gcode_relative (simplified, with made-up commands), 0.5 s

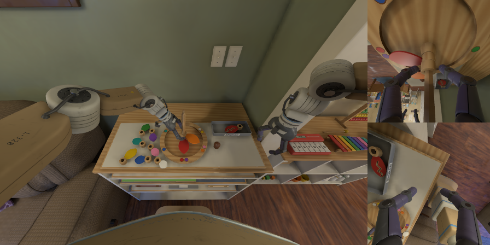R 369 -353 175, 0 0 -100, -93 -36 0, 50, tips 0 -34 146, 0 33 147. L 489 4 94, 0 -51 -86, 100 1 -1, 42, tips 0 30 146, 0 -29 147. Base. Head 0 49. Camera 96 -2 634, 66 0 -75, 0 -100 0

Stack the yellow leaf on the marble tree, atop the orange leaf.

T1 G91 G1 X0.0 Y-0.3 Z-0.1 A0.0 B0.0 C0.0 S50.0
T2 G91 G1 X-4.5 Y41.2 Z36.4 A0.0 B-0.1 C1.6 S42.6
